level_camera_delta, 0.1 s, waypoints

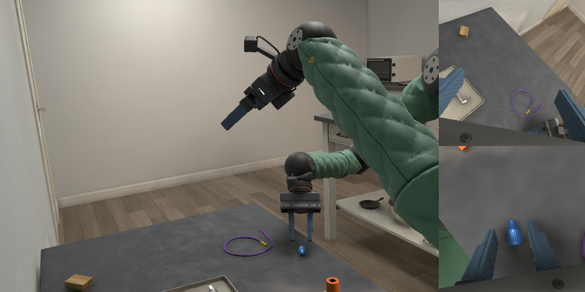R 186 523 1082, -12 79 -60, -98 0 19, 36. L 39 134 878, -59 59 55, 55 -21 81, 110. Base. Camera 572, -2 23 97, 100 8 0

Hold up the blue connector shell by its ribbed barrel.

R501532498500500500500 L501500500500500500500 B500500500
